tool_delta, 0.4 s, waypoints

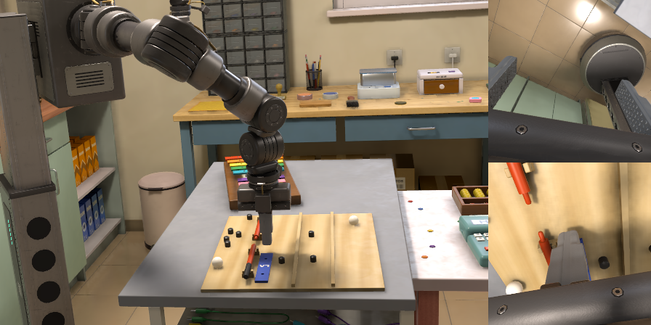R 13 571 1415, 0 100 0, 99 0 -12, 0. L -217 258 2341, 0 100 0, 13 0 -99, 110. Base. Camera 1413, -2 27 96, 100 7 0

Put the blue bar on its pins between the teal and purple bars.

R494500519500500500501 L500500500 B500500500
